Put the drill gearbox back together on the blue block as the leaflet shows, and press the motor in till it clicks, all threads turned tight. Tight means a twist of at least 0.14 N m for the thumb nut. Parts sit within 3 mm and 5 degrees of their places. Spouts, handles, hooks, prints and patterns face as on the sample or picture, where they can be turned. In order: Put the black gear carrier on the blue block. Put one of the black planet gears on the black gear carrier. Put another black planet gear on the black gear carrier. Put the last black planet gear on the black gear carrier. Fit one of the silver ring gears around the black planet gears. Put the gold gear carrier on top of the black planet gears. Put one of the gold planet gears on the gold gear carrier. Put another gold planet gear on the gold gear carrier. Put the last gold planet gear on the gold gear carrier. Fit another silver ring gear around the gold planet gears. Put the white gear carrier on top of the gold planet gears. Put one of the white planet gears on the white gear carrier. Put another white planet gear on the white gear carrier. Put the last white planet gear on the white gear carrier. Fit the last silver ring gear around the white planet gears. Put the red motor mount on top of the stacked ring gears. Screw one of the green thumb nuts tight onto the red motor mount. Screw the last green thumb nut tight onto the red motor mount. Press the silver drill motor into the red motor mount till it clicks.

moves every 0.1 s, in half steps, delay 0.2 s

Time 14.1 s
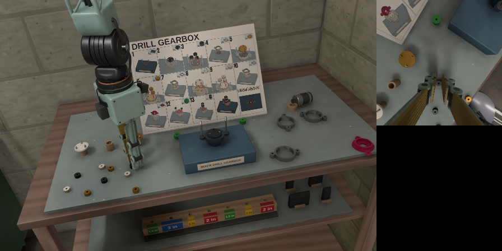C534 R448650433500600500556500417015e441451407

hold
hold
R500482500
R500460500
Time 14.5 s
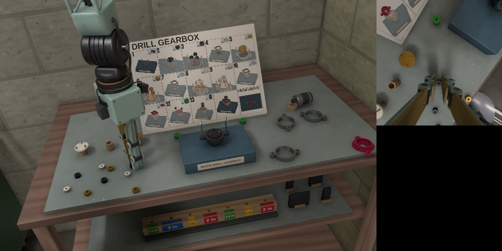C534 R448650433500600500556500417014e441451407

R506430499500502500500
R516410501500504500500
R534396503498508502500
R556398507498512502500
